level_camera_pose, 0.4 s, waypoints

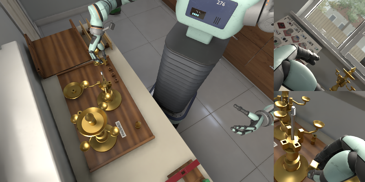R -151 600 507, 39 88 -26, -73 12 -67, 6, tips 13 29 104, 17 49 105, 4 45 105. L 395 580 216, -92 -9 37, 37 9 93, 81, tips 13 10 103, 18 -89 104, 3 -89 105. Camera 829, 2 87 49, 100 -2 0
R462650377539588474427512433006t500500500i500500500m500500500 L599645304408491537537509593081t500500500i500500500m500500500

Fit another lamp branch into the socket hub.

R463645364528587460406516469000t502514495i499491497m501496498
